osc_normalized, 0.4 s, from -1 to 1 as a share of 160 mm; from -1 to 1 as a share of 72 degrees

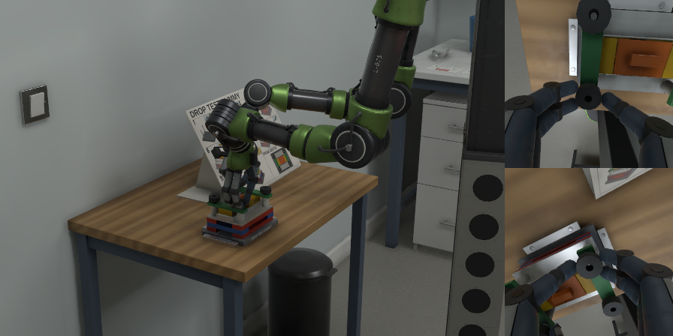R 506 -94 113, -3 -4 -100, -60 -80 5, 25, tips 0 -22 145, 12 20 146, -12 20 146. L 463 43 114, 1 4 -100, -33 -94 -4, 25, tips 0 23 144, 12 -20 146, -12 -19 146. Base. Camera -44 1783 848, 25 -91 -34, -96 -26 0

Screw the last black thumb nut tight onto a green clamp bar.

[-0.006, 0.001, -0.002, -0.001, 0.000, 0.675, 0.60, 0.000, 0.009, 0.007, 0.000, -0.021, 0.000, 0.000, -0.019, 0.006, 0.003, 0.006, 0.001, 0.004, 0.001, 0.678, 0.59, 0.000, -0.014, 0.007, 0.000, 0.014, 0.005, 0.000, 0.005, 0.006, 0.000, 0.000, 0.000]
